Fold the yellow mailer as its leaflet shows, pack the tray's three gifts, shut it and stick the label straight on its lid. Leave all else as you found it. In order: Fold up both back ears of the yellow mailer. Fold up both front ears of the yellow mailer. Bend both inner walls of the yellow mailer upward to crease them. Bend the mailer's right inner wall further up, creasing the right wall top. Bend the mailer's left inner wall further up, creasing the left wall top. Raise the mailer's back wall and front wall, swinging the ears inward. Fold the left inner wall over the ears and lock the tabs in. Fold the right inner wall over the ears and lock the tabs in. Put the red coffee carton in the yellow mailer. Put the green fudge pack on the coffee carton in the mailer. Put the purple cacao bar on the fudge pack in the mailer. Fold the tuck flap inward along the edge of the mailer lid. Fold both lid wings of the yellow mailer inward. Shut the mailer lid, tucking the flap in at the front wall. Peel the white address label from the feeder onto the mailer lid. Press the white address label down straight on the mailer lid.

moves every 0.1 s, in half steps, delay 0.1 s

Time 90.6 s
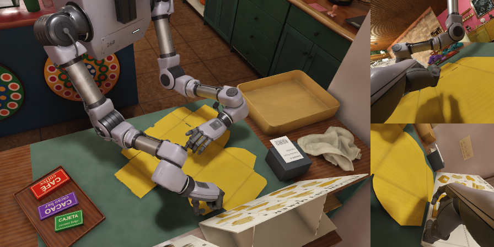C545 R530711367529588463592485535023t516520609i523573610m505544574r489540566l473537559e441681432 L518707432454585475563552558000t540434588i522440628m505451596r489452596l470445595e496681505

Li499508497r500503487l501507475
Lt493503496i500502500m500500496r500500494
Lt498501498i500501500l500500497
Li500502500l500500499
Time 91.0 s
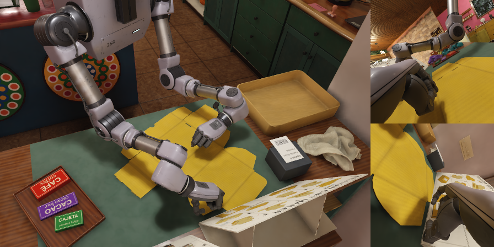C545 R530711366529588463592485535023t516520609i523573610m505544574r489540566l473537559e441681432 L518707432454585475563552558000t522455581i520453624m505457575r489460568l473462560e496681505

Li500501500
hold
hold
R503504497 L507522507506500497500
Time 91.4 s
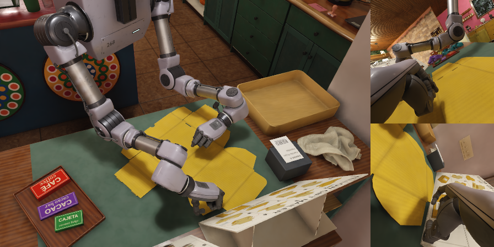C545 R530711366529588463592485535023t516520609i523573610m505544574r489540566l473537559e441681432 L518707432454585475563552558000t521456580i520453624m505456574r489460566l473462560e496681505

R504508493 L512544514508500494500
R505510491 L510544512507500495500
R504510493 L504528504503500497500
R505510494 L501520499
